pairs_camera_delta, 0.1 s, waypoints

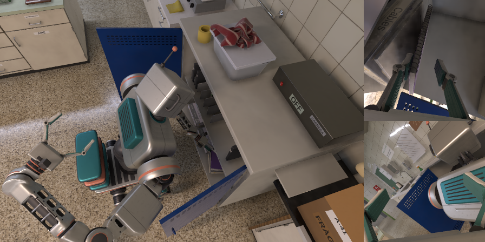R -408 22 849, 56 -72 41, 69 68 24, 144. L 281 269 1791, 76 65 -5, 25 -35 -90, 47. Camera 1792, 3 -52 -86

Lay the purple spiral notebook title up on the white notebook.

R: position x=+0 y=+0 z=+0 rotation rx=+0.1 ry=+0.1 rz=+0.1 grip=+1 | L: position x=+0 y=+0 z=-1 rotation rx=+0.4 ry=-0.2 rz=+0.3 grip=-1
